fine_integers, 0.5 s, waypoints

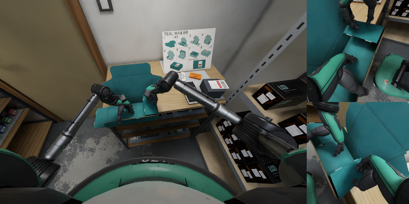R 446 8 910, -15 -2 -99, 76 64 -13, 27, tips 15 28 123, 20 68 124, 4 71 123, -12 73 121, -28 78 109. L 370 156 864, -47 -2 -88, -79 47 41, 96, tips 15 8 123, 21 -105 124, 4 -106 125, -13 -107 121, -28 -104 102. Base. Head 0 53. Camera 84 0 1409, 59 0 -81, 0 -100 0
44628,805,90967,-12767,-27276,1224,2697,1523,2754,12308,2029,6845,12413,368,7057,12306,-1237,7332,12085,-2761,7781,10935,37046,15566,86426,13988,-23030,-3251,9600,1535,841,12291,2065,-10509,12441,376,-10633,12488,-1257,-10697,12134,-2827,-10447,10218,0,0,0,-14,9183

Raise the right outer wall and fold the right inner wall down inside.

44561,493,90268,-7685,-29422,3160,4488,1523,1854,12408,2157,7823,12599,404,8013,12749,-1258,7841,12248,-2755,7811,10933,36857,15564,85915,13740,-22805,-3473,9600,1445,763,12321,2062,-10630,12425,369,-10653,12486,-1455,-11421,11990,-2853,-10414,10259,-13,-2,-2,14,9167
